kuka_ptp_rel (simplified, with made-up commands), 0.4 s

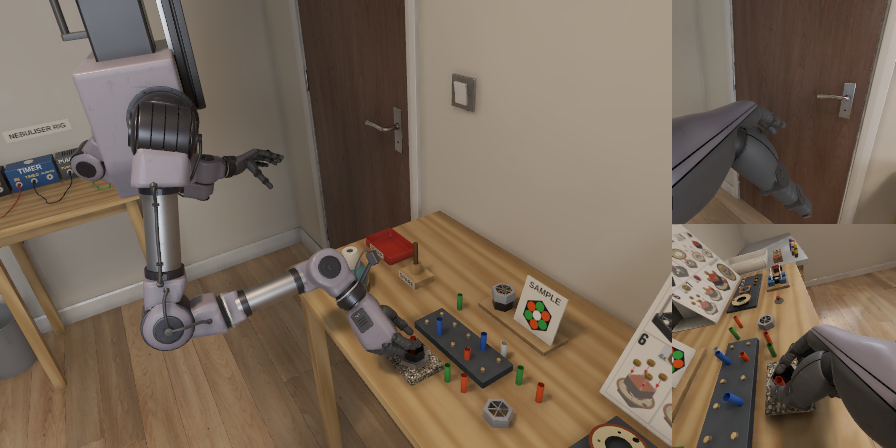R joints -19 14 115 -24 -70 129, 400 -421 62, 70 7 -71, -14 -96 -23, 8, tips 15 30 125, 22 63 126, 5 44 74, -11 40 66, -27 38 59. L joints -57 21 129 -75 -34 142, 288 328 159, 75 -15 -65, -48 -79 -38, 96, tips 15 12 123, 26 -105 124, 5 -106 125, -16 -106 122, -40 -102 103. Torso joints 563. Base. Camera 106 -1078 753, 22 84 -50, 95 -30 -10

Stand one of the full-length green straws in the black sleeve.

R: PTP_REL {A1 1.43, A2 9.50, A3 1.66, A4 9.25, A5 -7.23, A6 -3.54}
R: GRIP(12.0)
R: SET_thumb({thumb_x -1.0, thumb_y -2.7, thumb_z 0.0})
R: SET_index({index_x 0.0, index_y 2.7, index_z -0.1})
L: PTP_REL {A1 0.08, A2 -0.21, A3 0.01, A4 0.01, A5 0.14, A6 -0.17}
